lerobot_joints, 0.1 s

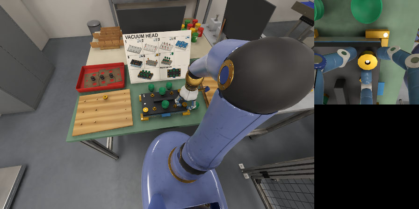R joints 17 2 3 134 0 44 -163, 351 -70 65, 0 0 -100, -86 50 0, 35, tips 0 -25 146, 22 13 146, -23 12 147. Torso joints 445. Base. Head -9 57. Camera 9 141 636, 53 -8 -84, -15 -99 0
{"j1.pos": 16.8, "j2.pos": 1.5, "j3.pos": 3.2, "j4.pos": 133.9, "j5.pos": -0.1, "j6.pos": 44.4, "j7.pos": -163.4, "grip.pos": 25, "thumb_x.pos": 0.0, "thumb_y.pos": -25.2, "thumb_z.pos": 146.2, "index_x.pos": 22.1, "index_y.pos": 13.1, "index_z.pos": 146.4, "middle_x.pos": -22.5, "middle_y.pos": 12.5, "middle_z.pos": 146.8, "t1.pos": 445.0, "forward.pos": 0.0, "left.pos": 0.0, "turn_left.pos": 0.0, "pan.pos": -8.6, "tilt.pos": 57.4}

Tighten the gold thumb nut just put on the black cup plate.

{"j1.pos": 16.8, "j2.pos": 1.5, "j3.pos": 3.2, "j4.pos": 133.9, "j5.pos": 0.0, "j6.pos": 44.4, "j7.pos": -163.3, "grip.pos": 18, "thumb_x.pos": 0.0, "thumb_y.pos": -21.3, "thumb_z.pos": 146.2, "index_x.pos": 18.1, "index_y.pos": 10.1, "index_z.pos": 146.4, "middle_x.pos": -17.5, "middle_y.pos": 10.5, "middle_z.pos": 146.8, "t1.pos": 445.0, "forward.pos": 0.0, "left.pos": -0.1, "turn_left.pos": 0.0, "pan.pos": -8.5, "tilt.pos": 57.2}
